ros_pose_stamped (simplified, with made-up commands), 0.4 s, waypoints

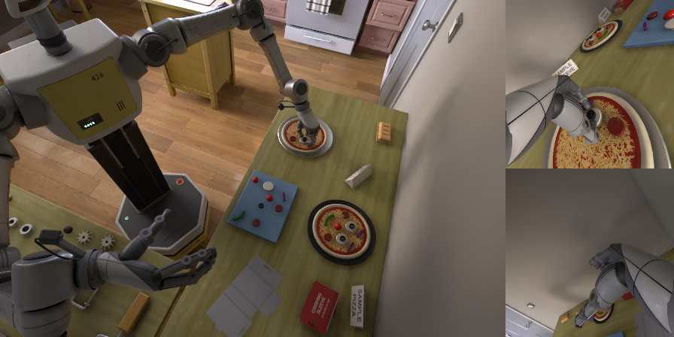R 709 -38 1345, -10 98 -17, 99 10 2, 104, tips 9 -10 133, 25 112 135, 7 113 135, -11 113 131. L 504 631 876, 2 0 -100, -100 9 -2, 14, tips 16 -29 122, 18 -72 124, 7 -47 79, -11 -43 70. Camera 917 -65 1831, -40 37 -84, 67 74 0
right_pose: {position: {x: 0.7085, y: -0.0381, z: 1.3447}, orientation: {x: -0.509, y: -0.571, z: -0.436, w: 0.474}}
right_gripper: {position: 0.1037}
right_thumb: {thumb_x: 0.0088, thumb_y: -0.0099, thumb_z: 0.1331}
right_index: {index_x: 0.0249, index_y: 0.1122, index_z: 0.1349}
right_middle: {middle_x: 0.0065, middle_y: 0.1127, middle_z: 0.1354}
right_ring: {ring_x: -0.0114, ring_y: 0.1131, ring_z: 0.1314}
left_pose: {position: {x: 0.5041, y: 0.6313, z: 0.8759}, orientation: {x: -0.675, y: 0.737, z: -0.006, w: 0.007}}
left_gripper: {position: 0.0145}
left_thumb: {thumb_x: 0.0161, thumb_y: -0.0290, thumb_z: 0.1223}
left_index: {index_x: 0.0175, index_y: -0.0725, index_z: 0.1239}
left_middle: {middle_x: 0.0066, middle_y: -0.0468, middle_z: 0.0793}
left_ring: {ring_x: -0.0107, ring_y: -0.0432, ring_z: 0.0701}

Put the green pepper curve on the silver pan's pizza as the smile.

right_pose: {position: {x: 0.7085, y: -0.0382, z: 1.3447}, orientation: {x: -0.509, y: -0.571, z: -0.436, w: 0.474}}
left_pose: {position: {x: 0.5040, y: 0.6311, z: 0.8876}, orientation: {x: -0.674, y: 0.739, z: -0.006, w: 0.006}}
left_gripper: {position: 0.0101}
left_thumb: {thumb_x: 0.0165, thumb_y: -0.0319, thumb_z: 0.1218}
left_index: {index_x: 0.0179, index_y: -0.0692, index_z: 0.1234}
left_middle: {middle_x: 0.0066, middle_y: -0.0468, middle_z: 0.0802}
left_ring: {ring_x: -0.0107, ring_y: -0.0432, ring_z: 0.0714}
